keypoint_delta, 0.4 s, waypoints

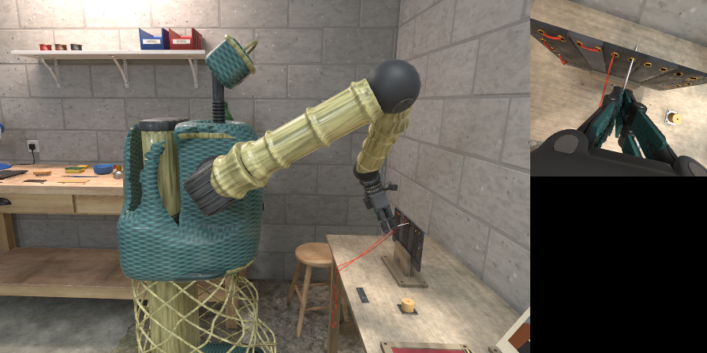R 452 437 1150, 42 91 -2, -6 0 -100, 3. Base. Camera 1326, 0 22 98, 100 0 0

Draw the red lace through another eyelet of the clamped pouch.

R562466496428521499429521508 B501500500
